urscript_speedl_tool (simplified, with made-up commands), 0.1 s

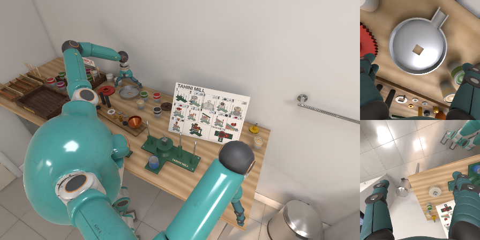R 129 582 234, 1 100 0, -74 1 67, 126, tips 0 -75 146, 12 74 147, -12 74 147. L -345 857 1169, 1 100 1, 100 -1 -7, 126, tips 0 93 134, 12 -91 135, -12 -91 135. Base. Camera 926, 2 71 70, 100 -3 0

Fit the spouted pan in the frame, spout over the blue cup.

right: speedl(in_tool([0.000, 0.000, 0.000, 0.00, 0.00, 0.00]), a=5)
right: rq_move(0)
right: set_thumb([0.000, 0.000, 0.000])
right: set_index([0.000, 0.000, 0.000])
right: set_middle([0.000, 0.000, 0.000])
left: speedl(in_tool([0.017, -0.023, 0.018, 0.00, 0.00, 0.00]), a=5)
left: rq_move(0)
left: set_thumb([0.000, 0.000, 0.000])
left: set_index([0.000, 0.000, 0.000])
left: set_middle([0.000, 0.000, 0.000])
set_base([0.000, 0.000, 0.00])
